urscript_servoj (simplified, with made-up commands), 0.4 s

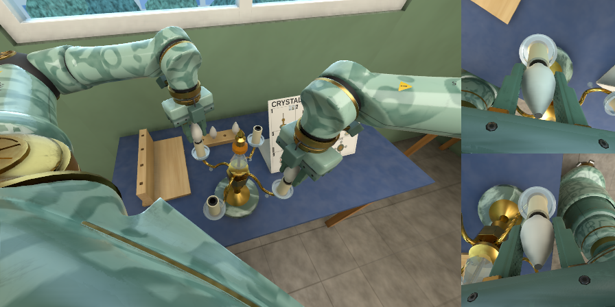R joints 109 6 -102 102 -105 91 -87, 367 42 280, -1 2 -100, -43 -90 -1, 33. L joints 78 76 -70 132 -128 116 88, 342 315 279, 0 -2 -100, 95 -31 1, 33. Torso joints 378. Base. Head 34 52. Camera 114 43 628, 51 35 -79, 56 -83 0
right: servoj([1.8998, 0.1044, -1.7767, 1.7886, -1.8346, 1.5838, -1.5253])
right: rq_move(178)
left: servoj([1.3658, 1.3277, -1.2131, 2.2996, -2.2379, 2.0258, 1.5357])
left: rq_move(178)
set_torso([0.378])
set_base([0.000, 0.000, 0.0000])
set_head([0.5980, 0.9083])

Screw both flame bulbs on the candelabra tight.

right: servoj([1.8490, 0.1207, -1.7287, 1.7902, -1.8998, 1.6410, -0.6740])
right: rq_move(201)
left: servoj([1.4211, 1.3345, -1.2764, 2.3063, -2.2267, 1.9979, 0.6679])
left: rq_move(254)
set_base([0.000, 0.000, -0.0002])
